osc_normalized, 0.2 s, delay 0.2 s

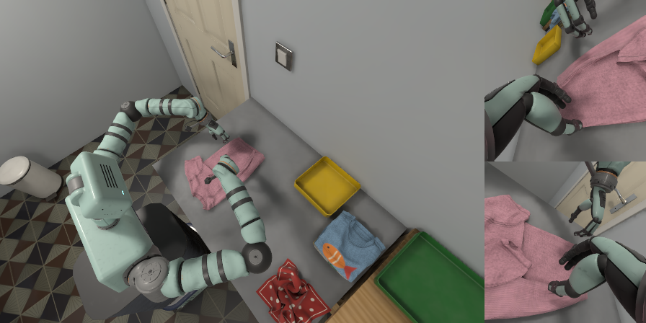R 523 -17 113, 0 0 -100, 50 86 0, 31, tips 13 17 105, 18 61 105, 4 61 105. L 595 141 92, 0 0 -100, -46 89 0, 32, tips 13 -17 105, 18 -62 106, 3 -62 106. Base. Camera 371 -455 983, 22 43 -88, 77 -63 -11

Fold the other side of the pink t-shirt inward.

[-0.106, 0.163, -0.036, -0.008, -0.004, 0.020, 0.22, 0.000, 0.000, 0.000, 0.000, 0.000, 0.000, 0.000, 0.000, 0.000, 0.130, -0.002, -0.062, -0.006, -0.006, 0.087, 0.19, 0.000, 0.000, 0.000, 0.000, 0.000, 0.000, 0.000, 0.000, 0.000, 0.000, 0.000, 0.000]
